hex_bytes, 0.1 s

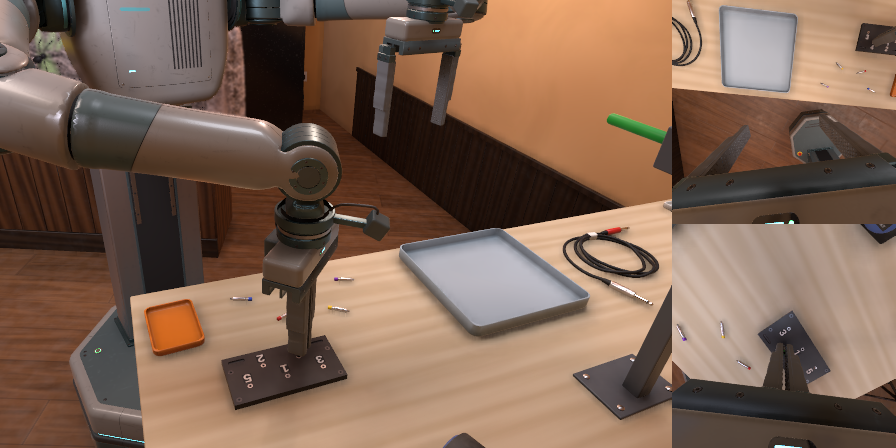R -18 463 496, 0 100 0, -33 0 -94, 5. L 146 253 819, 0 100 0, -80 0 -60, 128. Camera 499, 3 49 87, 100 -7 0

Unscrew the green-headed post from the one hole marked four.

8007FF7F37FC7FEA87E21800800800800800800000
